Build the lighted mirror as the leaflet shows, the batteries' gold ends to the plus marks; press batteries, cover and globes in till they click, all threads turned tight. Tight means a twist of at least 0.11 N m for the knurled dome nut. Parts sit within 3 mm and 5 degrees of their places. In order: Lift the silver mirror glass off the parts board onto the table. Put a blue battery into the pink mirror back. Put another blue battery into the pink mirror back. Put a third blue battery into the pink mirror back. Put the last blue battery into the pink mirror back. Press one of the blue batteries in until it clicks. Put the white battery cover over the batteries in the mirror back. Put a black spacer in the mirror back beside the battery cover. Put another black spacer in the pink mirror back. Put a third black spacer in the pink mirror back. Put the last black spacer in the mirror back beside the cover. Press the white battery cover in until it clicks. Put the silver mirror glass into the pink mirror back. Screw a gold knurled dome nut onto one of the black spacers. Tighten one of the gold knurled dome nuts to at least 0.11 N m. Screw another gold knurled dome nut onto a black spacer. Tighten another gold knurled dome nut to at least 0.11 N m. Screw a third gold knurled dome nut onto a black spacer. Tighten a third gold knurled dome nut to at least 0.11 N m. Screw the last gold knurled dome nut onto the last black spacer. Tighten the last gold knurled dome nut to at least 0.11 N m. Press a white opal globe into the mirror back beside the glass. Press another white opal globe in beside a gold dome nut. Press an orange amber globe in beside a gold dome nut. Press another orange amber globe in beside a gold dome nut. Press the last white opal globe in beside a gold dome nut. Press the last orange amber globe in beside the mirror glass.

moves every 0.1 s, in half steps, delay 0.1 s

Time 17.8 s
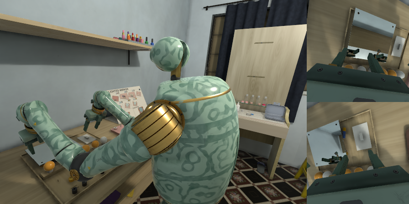C516 R409599446461592509556515582061e487594444 L375599396478592533556484581063e444588353

Re497514495 Le495514497
R502498500
hold
L502500500
hold
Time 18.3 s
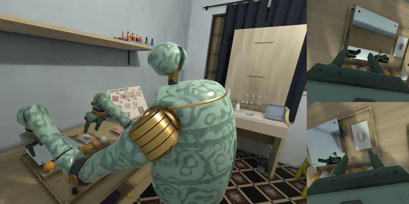C516 R409601445461592509555516582061e486597444 L375602396478592533556484581063e443592353

R500500500
R489496496 L501496514
R472492492 L500492535
R443494484 L492492565
R420496479 L482496586
R407498476 L452498554
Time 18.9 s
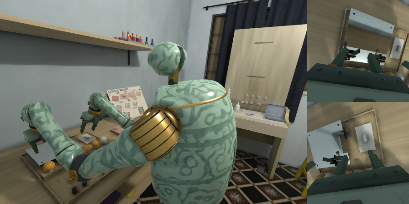C516 R405601444461592509556515582061e482593446 L375601401478592533556484581063e441589356

R405498476500500502500 L422500499
R421502478 L423502466
R446506485 L446506467
R474504493 L473504481
L490500492
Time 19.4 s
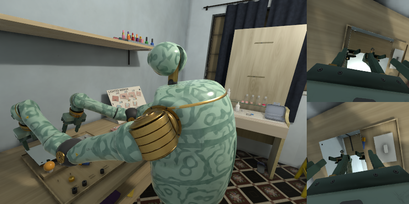C516 R381601438462592510556515581061e470573447 L359602405479592533556484581063e433575356

hold
hold
R500500500
hold
hold
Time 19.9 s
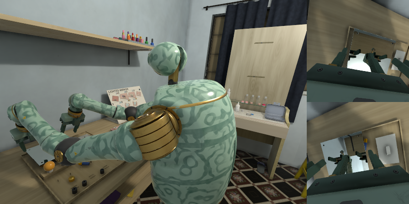C516 R380602438461592509556516582061e470572447 L358602404478592533556484581063e432574355

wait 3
L502498500
hold
L502498502
hold
L502498500
R502506498 L502506500
R501524494 L507524503
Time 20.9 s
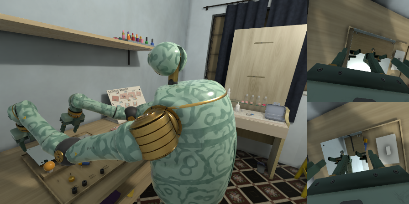C516 R380602438461592509556516582061e470572447 L358602405478592533556484581063e432574355

R500540492 L507538505
R500544492500502500500 L507540505502500502500
R501540494 L505536503
R499528496500500502500 L504526501
R497518497 L505516505
